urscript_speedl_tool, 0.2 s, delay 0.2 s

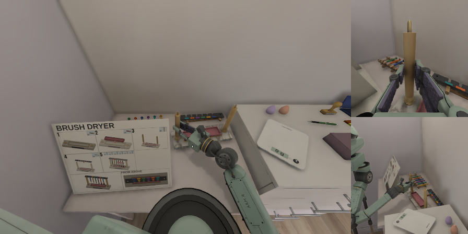R 14 436 370, -71 10 70, 70 0 71, 22. Base. Camera 564, 0 71 71, 100 0 0

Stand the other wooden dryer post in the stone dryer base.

speedl(in_tool([0.003, 0.000, -0.001, 0.00, 0.00, 0.00]), a=5)
rq_move(156)
set_base([0.000, 0.000, 0.00])
